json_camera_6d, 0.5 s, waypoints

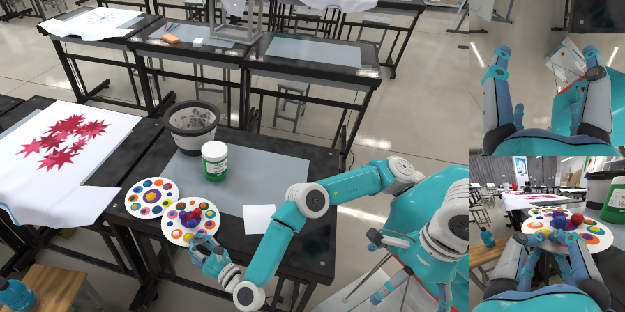R -114 247 802, -71 -48 51, 50 18 85, 14, tips 0 -12 122, 12 0 122, 0 16 122, -15 0 123. L 313 229 513, -1 73 69, -47 -61 64, 126, tips 0 73 123, 73 0 123, 0 -73 123, -73 0 123. Camera 1563, 1 -73 -68
{"right": {"position": [-0.114, 0.247, 0.802], "rotation": [0.498, -0.859, -0.114, 0.497, 0.175, 0.850], "gripper": 0.014, "thumb": [0.000, -0.012, 0.122], "index": [0.012, 0.000, 0.122], "middle": [0.000, 0.016, 0.122], "ring": [-0.015, 0.000, 0.123]}, "left": {"position": [0.313, 0.229, 0.513], "rotation": [-0.881, 0.315, -0.353, -0.473, -0.609, 0.637], "gripper": 0.126, "thumb": [0.000, 0.073, 0.123], "index": [0.073, 0.000, 0.123], "middle": [0.000, -0.073, 0.123], "ring": [-0.073, 0.000, 0.123]}}

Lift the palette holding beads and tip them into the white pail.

{"right": {"position": [-0.114, 0.244, 0.798], "rotation": [0.501, -0.857, -0.122, 0.494, 0.168, 0.853], "gripper": 0.000, "thumb": [0.000, 0.011, 0.106], "index": [-0.018, 0.000, 0.099], "middle": [0.001, -0.016, 0.098], "ring": [0.019, 0.000, 0.096]}, "left": {"position": [0.313, 0.229, 0.513], "rotation": [-0.881, 0.315, -0.353, -0.473, -0.609, 0.637], "gripper": 0.126, "thumb": [0.000, 0.073, 0.123], "index": [0.073, 0.000, 0.123], "middle": [0.000, -0.073, 0.123], "ring": [-0.073, 0.000, 0.123]}}
